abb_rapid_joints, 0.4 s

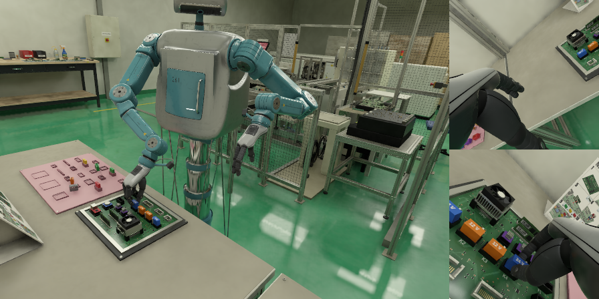R joints 51 -1 -105 67 12 -72 108, 429 28 36, 5 -1 -100, 98 -17 5, 1, tips 15 36 124, 16 59 125, 6 45 63. L joints -44 37 33 144 41 -67 14, 256 376 229, 0 0 -100, -100 0 0, 96, tips 15 12 123, 21 -106 124, 4 -106 125. Torso joints 505. Base. Camera 1015 738 622, -80 -47 -38, -52 85 6
T_ROB_R: MoveAbsJ [51.0,-1.1,-104.6,66.8,12.1,-71.7,107.6], vmax, fine, tool0;
T_ROB_R: g_MoveTo 0.6;
T_ROB_R: Set_thumb [15.5,36.3,124.1];
T_ROB_R: Set_index [16.0,58.8,125.1];
T_ROB_R: Set_middle [6.3,44.9,62.7];
T_ROB_L: MoveAbsJ [-44.5,37.1,33.0,143.6,41.0,-67.1,14.3], vmax, fine, tool0;
T_ROB_L: g_MoveTo 96.0;
T_ROB_L: Set_thumb [15.1,12.0,123.1];
T_ROB_L: Set_index [21.2,-105.6,124.2];
T_ROB_L: Set_middle [4.1,-106.2,125.3];
Set_torso [504.8];
Set_base [0.0,0.0,0.0];

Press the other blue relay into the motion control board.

T_ROB_R: MoveAbsJ [50.3,-1.5,-104.9,65.2,11.8,-70.8,107.7], vmax, fine, tool0;
T_ROB_R: g_MoveTo 0.0;
T_ROB_R: Set_thumb [19.6,69.5,108.1];
T_ROB_R: Set_index [22.3,26.8,108.1];
T_ROB_R: Set_middle [6.2,44.9,63.4];
T_ROB_L: MoveAbsJ [-44.3,37.2,32.9,143.5,41.1,-67.3,14.4], vmax, fine, tool0;
Set_base [0.0,0.1,0.0];
